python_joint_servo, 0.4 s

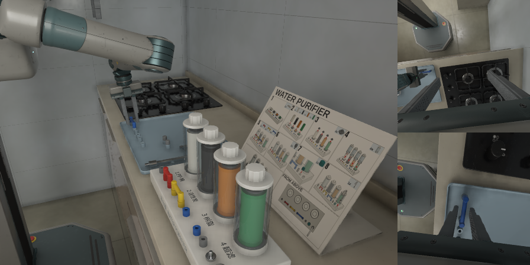R joints 73 4 -105 107 -117 82 19, 441 87 39, 10 0 -100, 100 -1 10, 30. L joints 125 77 -90 126 -62 112 -125, 381 416 452, 0 0 -100, 0 100 0, 128. Torso joints 785. Base. Camera 239 -1180 532, 34 85 -40, 93 -38 -1
right.servo_j([1.278, 0.072, -1.834, 1.867, -2.036, 1.428, 0.325])
right.gripper.move(0.030)
left.servo_j([2.176, 1.337, -1.570, 2.207, -1.087, 1.947, -2.177])
left.gripper.move(0.128)
torso.move(0.785)
base.move(0.000, 0.000, 0.000)

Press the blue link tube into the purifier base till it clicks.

right.servo_j([1.277, 0.077, -1.834, 1.871, -2.042, 1.423, 0.326])
right.gripper.move(0.000)
